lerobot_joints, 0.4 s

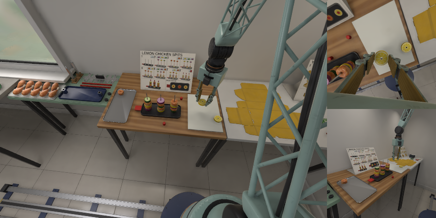R joints -3 34 123 -1 23 36, 658 29 156, 1 -1 -100, -53 -85 0, 50. Torso joints 163. Camera 55 218 787, 62 7 -78, 11 -99 0
{"j1.pos": -2.9, "j2.pos": 33.6, "j3.pos": 122.8, "j4.pos": -0.9, "j5.pos": 23.1, "j6.pos": 35.9, "grip.pos": 29, "t1.pos": 163.0}

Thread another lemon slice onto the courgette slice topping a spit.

{"j1.pos": -10.8, "j2.pos": 30.4, "j3.pos": 119.6, "j4.pos": 0.2, "j5.pos": 30.0, "j6.pos": 42.8, "grip.pos": 27, "t1.pos": 162.9}
